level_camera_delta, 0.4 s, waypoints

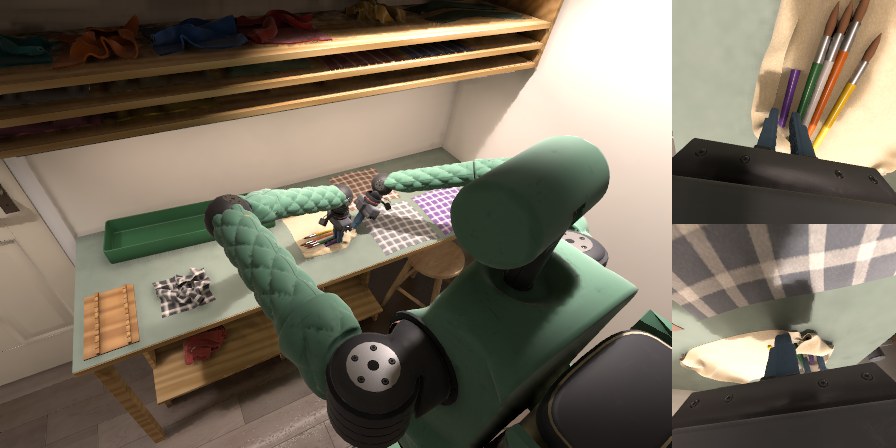R 119 1021 1106, -47 85 -24, 44 0 -90, 0. L 50 1020 1028, -1 100 -1, -51 0 86, 17. Base. Camera 1045, 3 68 74, 100 -4 0

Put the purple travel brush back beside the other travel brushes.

R496509498500500500501 L500509500500498500501 B500500500
